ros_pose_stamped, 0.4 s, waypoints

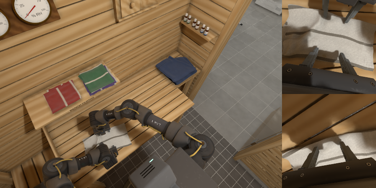R 582 -25 30, 3 -1 -100, -34 -94 0, 63. L 460 19 33, 51 -18 -84, -33 -94 0, 62. Base. Camera 122 47 1189, 39 -37 -85, -66 -75 2
right_pose: {position: {x: 0.5819, y: -0.0251, z: 0.0300}, orientation: {x: 0.985, y: -0.170, z: 0.018, w: 0.004}}
right_gripper: {position: 0.0628}
left_pose: {position: {x: 0.4597, y: 0.0193, z: 0.0328}, orientation: {x: 0.945, y: -0.160, z: 0.280, w: 0.047}}
left_gripper: {position: 0.0617}
base: {forward: 0.0000, left: 0.0000, turn_left: 0.000}

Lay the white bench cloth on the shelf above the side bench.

right_pose: {position: {x: 0.5823, y: -0.0243, z: 0.0125}, orientation: {x: 0.985, y: -0.170, z: 0.019, w: 0.003}}
right_gripper: {position: 0.0598}
left_pose: {position: {x: 0.4600, y: 0.0202, z: 0.0153}, orientation: {x: 0.945, y: -0.164, z: 0.280, w: 0.049}}
